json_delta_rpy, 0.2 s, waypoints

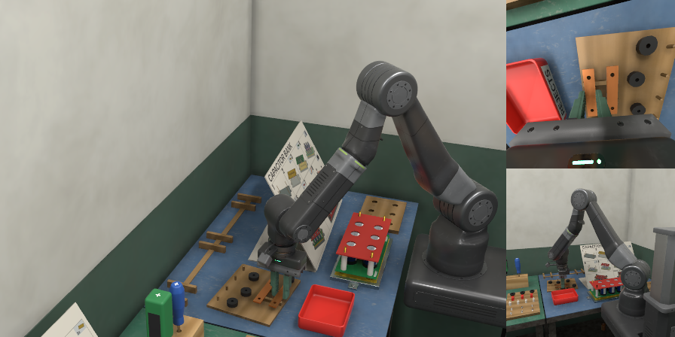R 458 273 811, 0 0 -100, 99 -11 0, 19. Base. Camera 108 1512 1766, 29 -85 -43, -94 -33 2

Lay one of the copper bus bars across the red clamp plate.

{"arm": {"position": {"x": -3.6, "y": -8.8, "z": 22.5}, "rotation": {"roll": 0.2, "pitch": 0.0, "yaw": -3.1}, "grip": 0.00}, "base": {"forward": 0.1, "left": 0.0, "turn_left": 0.0}}
